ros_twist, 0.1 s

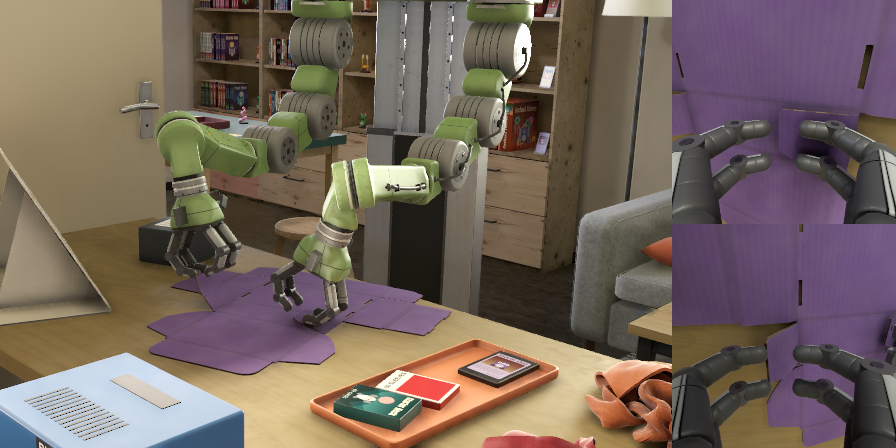R 611 -183 811, 2 23 -97, 8 97 24, 21, tips 18 -22 129, 18 16 129, -18 15 129, -18 -21 129. L 627 6 774, -2 -36 -93, 8 93 -36, 24, tips 19 20 131, 18 -20 130, -18 -20 130, -18 20 131. Base. Camera 1927 593 1283, -90 -36 -24, -38 92 2

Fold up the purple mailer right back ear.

right_twist: {linear: {x: 0.008, y: 0.095, z: 0.037}, angular: {x: 0.00, y: 0.00, z: 0.00}}
right_gripper: {position: 0.016}
right_thumb: {thumb_x: 0.000, thumb_y: 0.000, thumb_z: 0.000}
right_index: {index_x: 0.000, index_y: 0.000, index_z: 0.000}
right_middle: {middle_x: 0.000, middle_y: 0.000, middle_z: 0.000}
right_ring: {ring_x: 0.000, ring_y: 0.000, ring_z: 0.000}
left_twist: {linear: {x: 0.000, y: 0.000, z: 0.000}, angular: {x: 0.00, y: 0.00, z: 0.00}}
left_gripper: {position: 0.026}
left_thumb: {thumb_x: 0.000, thumb_y: 0.000, thumb_z: 0.000}
left_index: {index_x: 0.000, index_y: 0.000, index_z: 0.000}
left_middle: {middle_x: 0.000, middle_y: 0.000, middle_z: 0.000}
left_ring: {ring_x: 0.000, ring_y: 0.000, ring_z: 0.000}
cmd_vel: {linear: {x: 0.000, y: 0.000}, angular: {z: 0.00}}
